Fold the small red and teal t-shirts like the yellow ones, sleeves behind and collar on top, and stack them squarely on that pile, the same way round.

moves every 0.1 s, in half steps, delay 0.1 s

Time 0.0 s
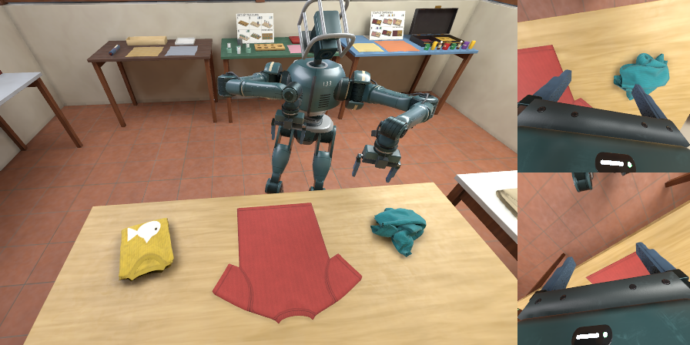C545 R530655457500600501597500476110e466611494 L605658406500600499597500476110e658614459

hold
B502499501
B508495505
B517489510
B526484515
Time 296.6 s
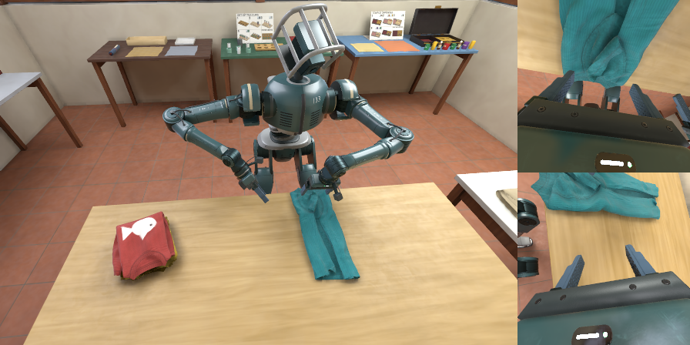C545 R508692409563570465512447416075e412636467 L559691415486595526402490485101e633636436

L497500465 B484504500
L498500467 B483504500
L498500467 B484504500
L496500466 B484503500
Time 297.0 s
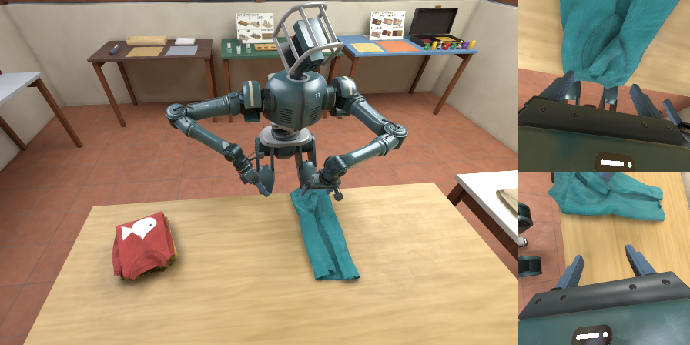C545 R509692417563570465512447416075e413636476 L560691415486595526402490485101e629636443

L495500468499502502500 B484503500
L496500469 B485504500
L497500472498500499500 B485504500
L498502470 B486503500
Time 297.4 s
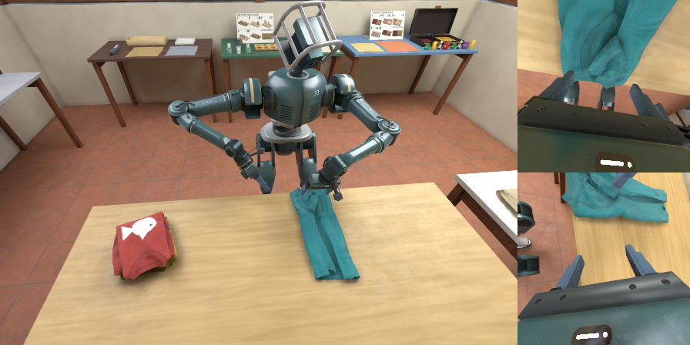C545 R509692423563569465512447416075e413636481 L559691415485595526402489486101e626636447

L497500472 B486503500
L497500472 B487503501
L498500474 B487503501
L497500476 B488503500
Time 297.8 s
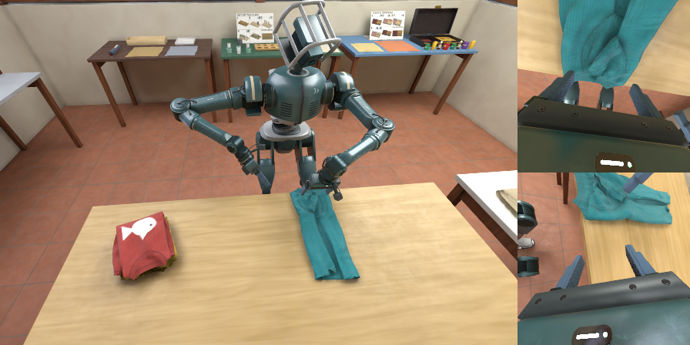C545 R510692430563570465512447416075e414636489 L559691415486596526402490485101e621636453

L495500478 B489503500
L498500477 B490503500
L499500480 B490502500
L498500482 B491502500
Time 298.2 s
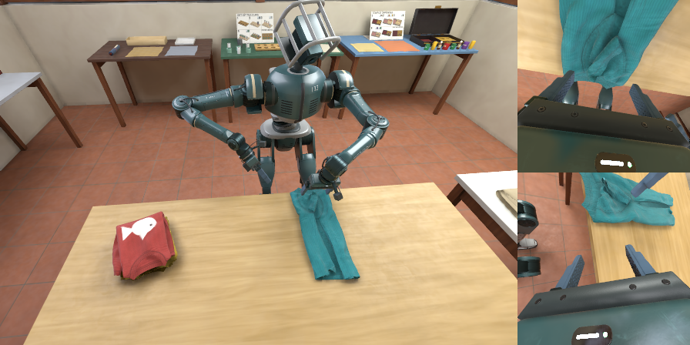C545 R511692435563570465512447416075e415636494 L559691415486596526402490485101e617635457

L497500483 B492502500
L500502486 B493502500
L500502488 B494501500
L498500492 B495501500
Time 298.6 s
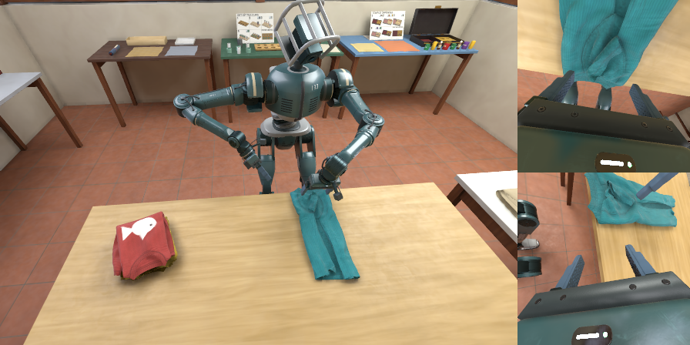C545 R511692439563570465512447416075e415636497 L559691415486596526402490485101e614635459

L498500492 B496501500
L500500493 B497501500
L501500496
B499500500
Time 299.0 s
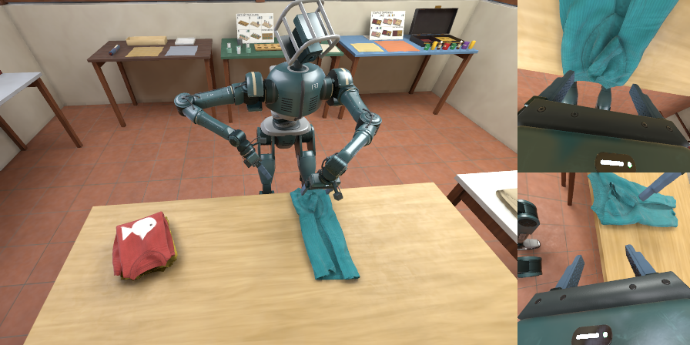C545 R511692440563570465512447416075e415636498 L559691415486596526402490485101e612635461

hold
hold
hold
L500504500
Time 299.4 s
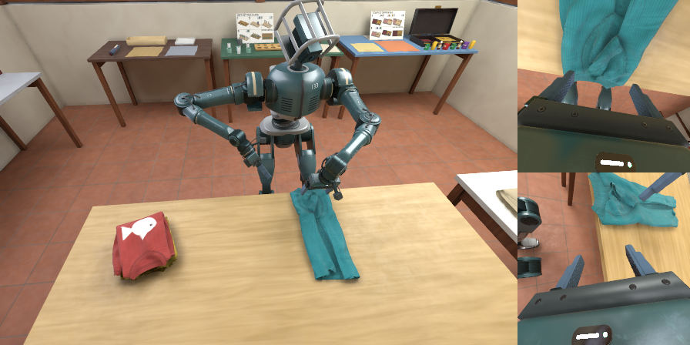C545 R511692441563569465512447416075e415636499 L559691415486596526402490485101e612635461

L501518498495500497500
L504534498490500493500
L504538498487500491500
L504536498487500491500
